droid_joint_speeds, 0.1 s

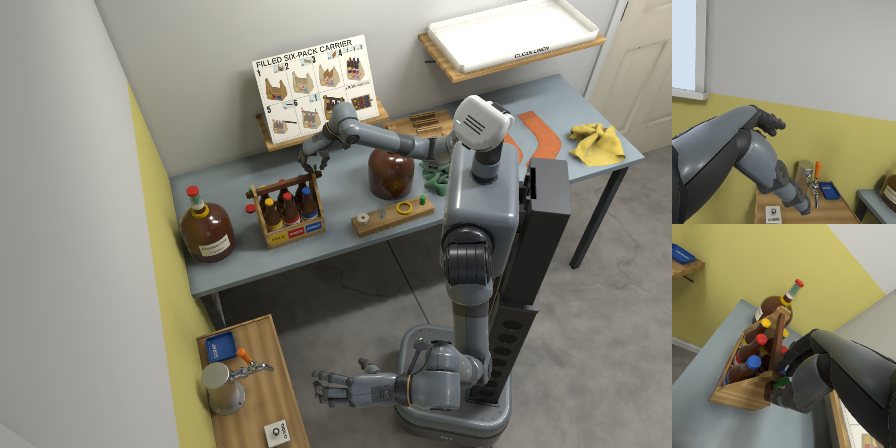R joints 15 36 -5 120 37 -86 11, 569 -266 271, 4 0 -100, 96 28 4, 28, tips 17 25 124, 25 69 124, 6 70 125, -13 40 67. L joints -11 19 79 141 82 -87 32, 314 513 457, 70 -46 -55, -69 -64 -34, 96, tips 17 13 122, 29 -106 123, 6 -107 125, -18 -107 121. Torso joints 757. Base. Camera 160 993 1565, 17 -61 -77, -98 -20 -6

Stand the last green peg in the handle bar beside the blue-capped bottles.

[0.14, 0.03, 0.04, 0.01, 0.08, -0.15, 0.04, 0.75, 0.000, 0.000, 0.000, 0.000, 0.000, 0.000, 0.000, 0.000, 0.000, 0.000, 0.000, 0.000, 0.00, 0.01, -0.03, -0.01, -0.03, 0.01, 0.00, 0.00, 0.000, 0.000, 0.000, 0.000, 0.000, 0.000, 0.000, 0.000, 0.000, 0.000, 0.000, 0.000, 0.000, 0.000, 0.000, 0.00]
